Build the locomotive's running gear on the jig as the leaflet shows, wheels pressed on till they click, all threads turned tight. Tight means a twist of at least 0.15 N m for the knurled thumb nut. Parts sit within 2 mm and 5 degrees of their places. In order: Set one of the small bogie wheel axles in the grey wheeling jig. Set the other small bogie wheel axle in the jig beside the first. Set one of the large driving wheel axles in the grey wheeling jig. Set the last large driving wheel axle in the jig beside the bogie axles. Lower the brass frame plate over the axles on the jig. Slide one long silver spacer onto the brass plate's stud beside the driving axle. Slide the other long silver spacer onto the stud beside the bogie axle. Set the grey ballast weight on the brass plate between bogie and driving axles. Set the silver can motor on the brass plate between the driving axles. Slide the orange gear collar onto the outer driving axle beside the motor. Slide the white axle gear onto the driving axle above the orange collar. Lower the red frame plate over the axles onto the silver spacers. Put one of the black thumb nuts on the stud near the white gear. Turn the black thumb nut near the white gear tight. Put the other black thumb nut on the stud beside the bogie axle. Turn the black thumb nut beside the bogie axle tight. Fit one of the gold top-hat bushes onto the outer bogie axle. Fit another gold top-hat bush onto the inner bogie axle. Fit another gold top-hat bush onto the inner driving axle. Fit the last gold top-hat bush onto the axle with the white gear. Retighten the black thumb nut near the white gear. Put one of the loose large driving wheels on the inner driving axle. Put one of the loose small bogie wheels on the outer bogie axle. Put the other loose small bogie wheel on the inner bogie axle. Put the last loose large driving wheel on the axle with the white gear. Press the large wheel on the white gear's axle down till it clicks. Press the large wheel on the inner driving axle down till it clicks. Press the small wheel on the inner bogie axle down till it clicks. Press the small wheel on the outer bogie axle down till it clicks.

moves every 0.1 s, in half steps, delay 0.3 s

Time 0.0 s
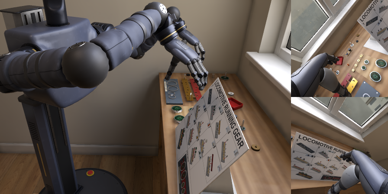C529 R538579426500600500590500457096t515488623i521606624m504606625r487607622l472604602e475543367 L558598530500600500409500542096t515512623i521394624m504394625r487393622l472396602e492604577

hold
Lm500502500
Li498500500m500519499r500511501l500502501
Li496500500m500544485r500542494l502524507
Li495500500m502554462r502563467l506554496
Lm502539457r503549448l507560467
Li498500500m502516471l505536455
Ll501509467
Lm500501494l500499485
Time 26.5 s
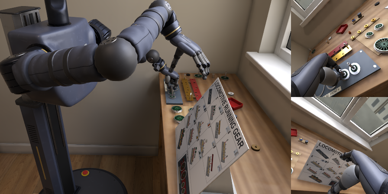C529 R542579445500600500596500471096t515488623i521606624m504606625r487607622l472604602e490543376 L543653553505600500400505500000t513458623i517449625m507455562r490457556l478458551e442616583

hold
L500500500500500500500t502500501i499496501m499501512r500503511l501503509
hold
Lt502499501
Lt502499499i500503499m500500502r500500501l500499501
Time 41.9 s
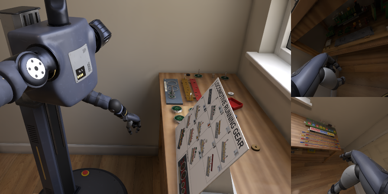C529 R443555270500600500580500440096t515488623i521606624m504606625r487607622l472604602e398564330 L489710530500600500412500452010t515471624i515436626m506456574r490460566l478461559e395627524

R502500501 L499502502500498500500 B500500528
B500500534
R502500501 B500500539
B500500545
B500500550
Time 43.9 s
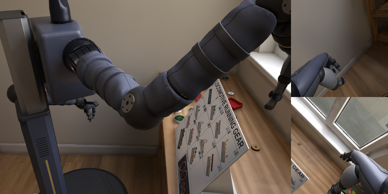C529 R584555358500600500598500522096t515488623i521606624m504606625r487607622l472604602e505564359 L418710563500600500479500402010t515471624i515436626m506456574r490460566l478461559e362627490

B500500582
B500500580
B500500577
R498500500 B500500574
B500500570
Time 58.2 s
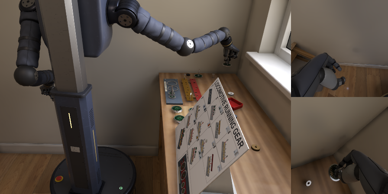C529 R633631611500600500582500557000t515538624i516557626m506544567r490541560l479540554e553588545 L356686584500600500560500420010t515471624i515436626m506456574r490460566l478461559e375606491

R500464500e500458502 L498464500e501460502
R500472500e497464503 L500474500e501464504
R498486500e498480501 L500488500e501480502
L500496500
Rt502505499m500500501r500500501l500500501
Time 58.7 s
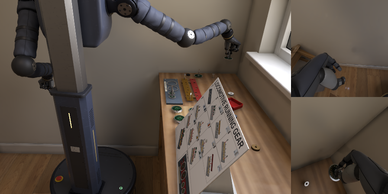C529 R633620611500600500582500557000t515538624i516557626m506544567r490541560l479540554e553577545 L356675584500600500560500420010t515471624i515436626m506456574r490460566l478461559e375594491

hold
hold
R482500496500502500500
R462506489
R435512480500504500500
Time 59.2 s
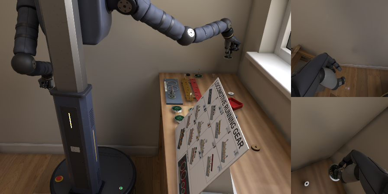C529 R633620611500600500582500557000t516538625i516557626m506544568r490541560l478540555e553574545 L356675584500600500560500420010t515471624i515436626m506456574r490460566l478461559e375592492

R413514475500506500500i501495498
R400518470500508500500
R396518469500508502500t500506498i501494498m500500499r500501499l501500499
R394518469500508502500t501507498m500500498r500501498
R396518469500508502500t501508497i501493497m500500497r500501498l500501498
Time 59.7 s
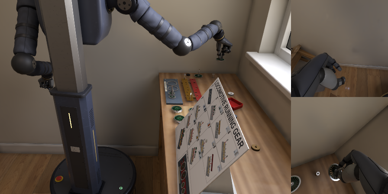C529 R618622607501600500584499554000t516538625i516557625m506544568r490541560l478540555e548583533 L356675584500600500560500420010t515471624i515436626m506456574r490460566l478461559e375592492

R396520469500508502500t501509497i501491497m500500497r500501498
R396520469500508500500t501510497r500501498l500501498
R394518469500508500500m500501498r500501498
R394518471500508502500
R396520471498508501500t501509497i502490497
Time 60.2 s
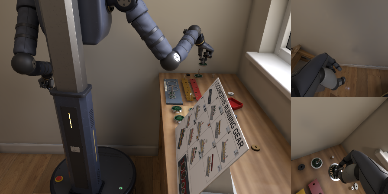C529 R590627598501600501588499547000t516539624i516557625m507544565r490542558l478541553e534596517 L356675584500600500560500420010t515471624i515436626m506456574r490460566l478461559e375592492

R396522471498508501500e437520462
R398526470500508502500e436516460
R402532470500508500500e429514462 L500500500
R415548476500508500500e429510469
R434562482500506500500
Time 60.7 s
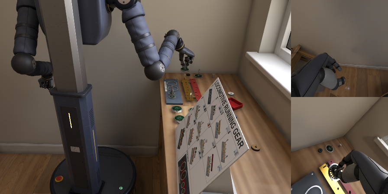C529 R561633589501600500592499540000t516539624i517557625m507545563r490543557l478541551e515604506 L356675584500600500560500420010t515471624i515436626m506456574r490460566l478461559e375592492

R464560489500504502500t500506498i500494498
R488546497500504502500t500504499i500496499m500499501r500499501l500500501
R498526500m500499502r500499502l501499502
Rm500499503r500499502
Rr500499502l501499502
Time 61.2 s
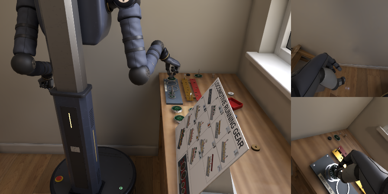C529 R544646584501600500594499534000t516538625i516557625m507545563r490543557l478541551e498606498 L356675584500600500560500420010t515471624i515436626m506456574r490460566l478461559e375592491

hold
hold
hold
R504504501501500496500e508496494
R506508499504500493500e513492489
R506512499504500493500
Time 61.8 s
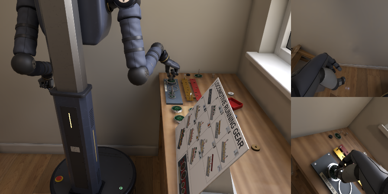C529 R544648584501600500594499533000t515538625i516557626m507544566r490541560l479540554e497606498 L356675584500600500560500420010t515471624i515436626m506456574r490460566l478461559e375592491

R502512500
R500508500500500498500
hold
R500500500
hold
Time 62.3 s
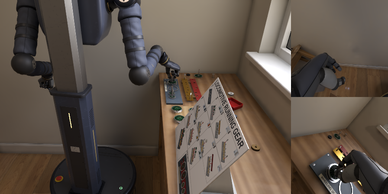C529 R545651584505600502594494533000t515538625i516557626m507544566r490541560l479540554e498606496 L356675584500600500560500420010t515471624i515436626m506456574r490460566l478461559e375592491

hold
hold
hold
R500502500
R500506500
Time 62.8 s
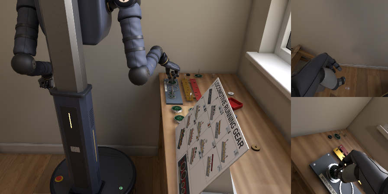C529 R545651584506600502594494533000t515538625i516557626m507544566r490541560l479540554e498606496 L356675584500600500560500420010t515471624i515436626m506456574r490460566l478461559e375592491

R500508500
R500506500
Rt501506498m500500501
Rt501507498i501495498
Rt501508498i501494498m500500499r500501499l500501499
Rt501509497i501493497r500501498
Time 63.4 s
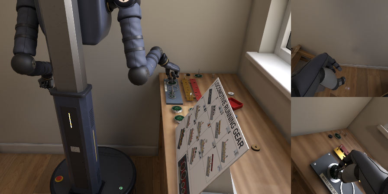C529 R545652584506600502594494533000t515538625i516556626m507544567r490541560l479540554e498606496 L356675584500600500560500420010t515471624i515436626m506456574r490460566l478461559e375592491

Rt501510497i501492497m500500497l500501498
R502502500501500504500r499501498
R502502500501500506500t501510497m500501498r499501498l500501498
R502500500501500506500m500501498
R502502500501500506500
R502502500501500504500
R502504500t501509497
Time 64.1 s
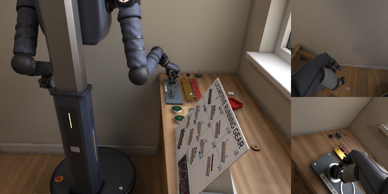C529 R545652584503600503594496533000t515538625i516556625m507544564r490543557l478542552e498606496 L356675584500600500560500420010t515471624i515436626m506456574r490460566l478461559e375592491

Rt502510497
Rr500500499
hold
hold
R500500500
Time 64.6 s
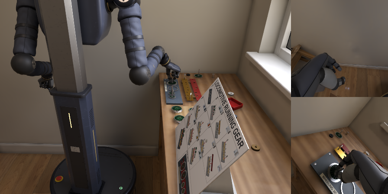C529 R545653584500600503594499533000t515538625i516556625m507545563r490543556l478542551e499605497 L356675584500600500560500420010t515471624i515436626m506456574r490460566l478461559e375592491

hold
hold
hold
hold
Rt501507498i501494498
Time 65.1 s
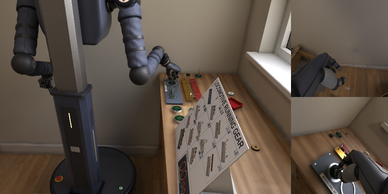C529 R545653584500600503594499533000t516538625i516556625m507545563r490543556l478542551e499605496 L356675584500600500560500420010t515471624i515436626m506456574r490460566l478461559e375592491

Rt500502499i500498499
Rt500499500i500501500
Rt500498500i500502500
R500500500t500497500i499503500
Rt500495500i499504500m500500501r500500501
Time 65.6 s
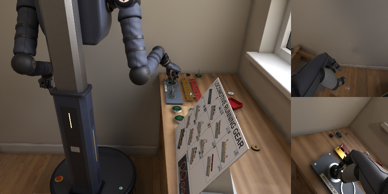C529 R545653584500600503594499533000t516537625i516557625m507545563r490543556l478542551e499605496 L356675584500600500560500420010t515471624i515436626m506456574r490460566l478461559e375592491

Rt500493500i499505500m500500502r500499502l500500503
Rm500499507r500498506l501498505
Rm500499504r500499504l501497504
Ri500501500m499499506r500497504l501498504
Rm499500505r500498503l500499504
Rm500500505r500499503l500500503
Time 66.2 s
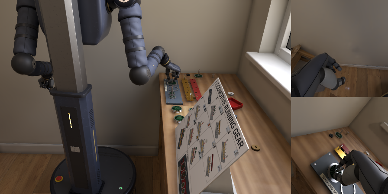C529 R545653584500600503594499533009t516530625i515563625m507544566r490542559l478541554e499605497 L356675584500600500560500420010t515471624i515436626m506456574r490460566l478461559e375592491

hold
Rr500501502
hold
R500496500
R500486500
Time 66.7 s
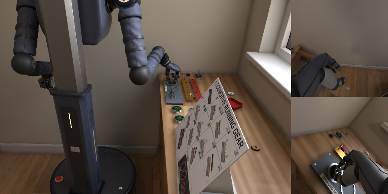C529 R545653584500600503594499533010t516529625i515564625m507544574r490540565l478539559e499605497 L356675584500600500560500420010t515471624i515436626m506456574r490460566l478461559e375592491

R500468500
R500444500
R507428504500498500500
R531438524500490500500
R558460543498482501500
R577482555498478501500e586488543
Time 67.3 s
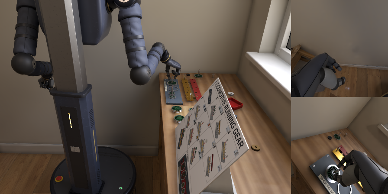C529 R545646584500600503594499533010t516529625i515564625m507544574r490540566l478539559e500605497 L356675584500600500560500420010t515471624i515436626m506456574r490460566l478461559e375592491

R584498561498478500500e583482547
R584504561498478500500
R582506561500478500500
R584506563500478498500
R584508563500478498500
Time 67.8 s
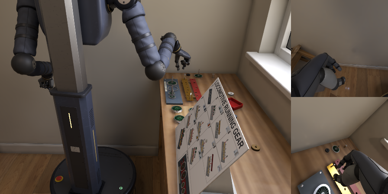C529 R561636596500600502588500548010t516529625i515564625m507544574r490540566l478539559e518603506 L356675584500600500560500420010t515471624i515436626m506456574r490460566l478461559e375592491

R581512558498478500500
R572516552498480500500
R549520536500486498500
R526520521502492499500
R508514508
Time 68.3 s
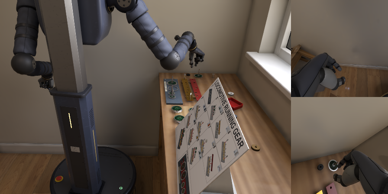C529 R584638612499600500576501565010t516529625i515564625m507544574r490540566l478539559e535596522 L356675584500600500560500420010t515471624i515436626m506456574r490460566l478461559e375592491

R501504502500498498500
R498502500
hold
hold
R500502500
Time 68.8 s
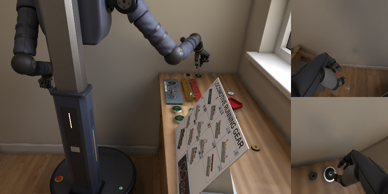C529 R591642618500600500571500570010t516529625i515564625m507544574r490540566l478539559e539593529 L356675584500600500560500420010t515471624i515436626m506456574r490460566l478461559e375592491

R500512498
R502526499
R502544500
R502554500
R500546500
R500532500
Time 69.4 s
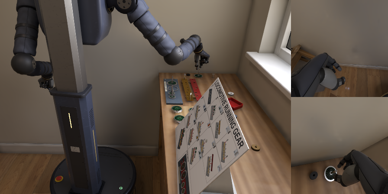C529 R591645618500600500571500570010t516529625i515564625m507544574r490540566l478539559e538594529 L356675584500600500560500420010t515471624i515436626m506456574r490460566l478461559e375592491

R498516500
hold
R500500500
hold
Rt499505500i500496500
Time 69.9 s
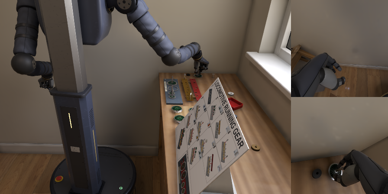C529 R591655618500600500571500571010t516529625i515564625m507544574r490540566l478539559e536596531 L356675584500600500560500420010t515471624i515436626m506456574r490460566l478461559e375592491

Rt499506500
R498500501t500506500i501495500
Rt500506500i500495500
Rt500505500i500495500
Rt500505500i501495500
Rt500503499i500498499
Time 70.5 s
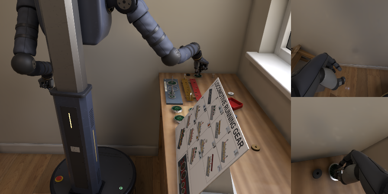C529 R591655618500600500571500571002t515535625i516559625m507544574r490540566l478539559e535596531 L356675584500600500560500420010t515471624i515436626m506456574r490460566l478461559e375592491

Rt501507497i501494497m500500499r500500499l501500499
Rt501511496i502490496m500500497r500500497l501500497
hold
Rm500500497r500500497l501500497
R500498500m500500497r500500497
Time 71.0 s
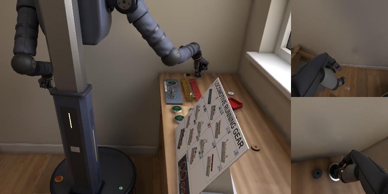C529 R591655618500600500571500570000t515538624i516557625m507544573r490540565l479539559e535596531 L356675584500600500560500420010t515471624i515436626m506456574r490460566l478461559e375592491

R500492500m500500497l500500498
R500484500m500500497r500500497l500500498
R500474500
R499462498500502500500t501509497m500500497r500501497l500501498
R490440489500512502500
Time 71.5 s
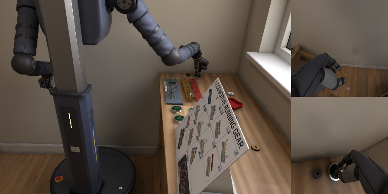C529 R591654618500600500571500570000t515539624i517557625m507544568r490540560l479539554e535596531 L356675584500600500560500420010t515471624i515436626m506456574r490460566l478461559e375592491

R478424478500524500500m500500497
R459434455500528500500m500501498r500501499l500501499
R441458437500530500500
R434476425500530500500
R430486422500530500500m500500499r499502499l500501499
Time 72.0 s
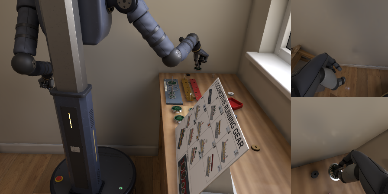C529 R588640615500600500579499562000t515539624i517557625m507544564r490541557l478540552e536596527 L356675584500600500560500420010t515471624i515436626m506456574r490460566l478461559e375592491

R428492421498530500500
R428496421498530501500e439518444
R428496421500530502500e437514446
R428496421498530500500e432510447
R426498421498530500500e428508450
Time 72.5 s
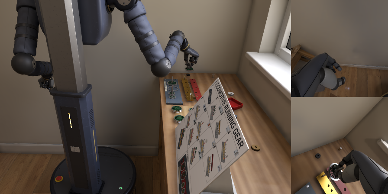C529 R570634594501600500593499537000t515539624i517557625m507545563r490543556l478542551e523602511 L356675584500600500560500420010t515471624i515436626m506456574r490460566l478461559e375592491

R428502423500530500500e423504451
R433516428500530502500e427498454
R443534437498530501500e452486452
R466556463498518500500e477486466
R489568487e489494485
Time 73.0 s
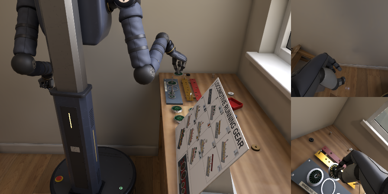C529 R551634573502600501599498510000t515539624i517557625m507545562r490543556l478542551e504604496 L356675584500600500560500420010t515471624i515436626m506456574r490460566l478461559e375592491

R500558500e503496495
R500538502e509494496
R500518500
hold
R500498500
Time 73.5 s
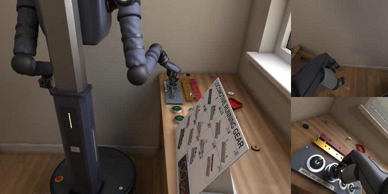C529 R545648567502600500600498499000t515539624i517557625m507545562r490543556l478542551e497602488 L356675584500600500560500420010t515471624i515436626m506456574r490460566l478461559e375592491

hold
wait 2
R500504500t502509497
R500508502499500498500
R498512501499500496500
R500510500
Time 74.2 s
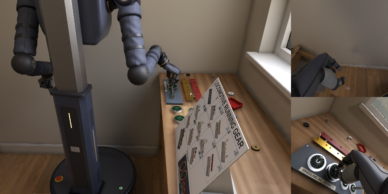C529 R545649567502600500600498499000t515539624i517557625m507545562r490543556l478542551e498601488 L356675584500600500560500420010t515471624i515436626m506456574r490460566l478461559e375592492

hold
R500502500
hold
hold
hold
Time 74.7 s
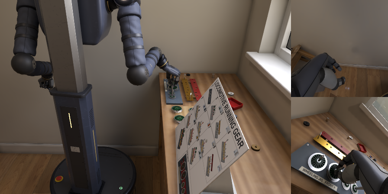C529 R545651567503600499600497499000t516539624i517557625m507545562r490543556l478542551e497602489 L356675584500600500560500420010t515471624i515436626m506456574r490460566l478461559e375592492

hold
R499500498
R499504498
R500508498
R500508500
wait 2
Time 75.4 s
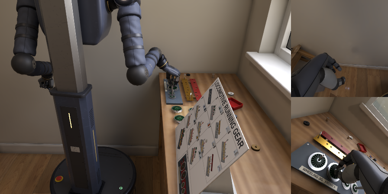C529 R545652566503600499600497499000t516539624i517557625m507545562r490543556l478542551e497602488 L356675584500600500560500420010t515471624i515436626m506456574r490460566l478461559e375592492

R500502500t500507498i500493498
Rt500502499i500497499
Rt500499500i500501500
Rt500498500i500502500
Rt500497500i500503500
Rt500496500i500504500
Rt500493500i500505500m500499505r500498504l501498503
Ri499503500m500499504r500499504l500499503
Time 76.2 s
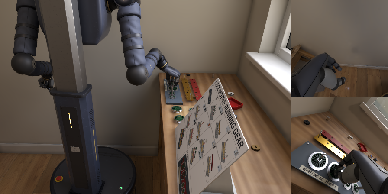C529 R545653566503600499600497499000t516537624i516559625m507545562r490543556l478542551e496602489 L356675584500600500560500420010t515471624i515436626m506456574r490460566l478461559e375592492

Rt499496500i499502500m500499507r500498507l501498505
Rl500499503
Rr500500503
Rm499500502r500500502l500500502
Rm499500502r500500502
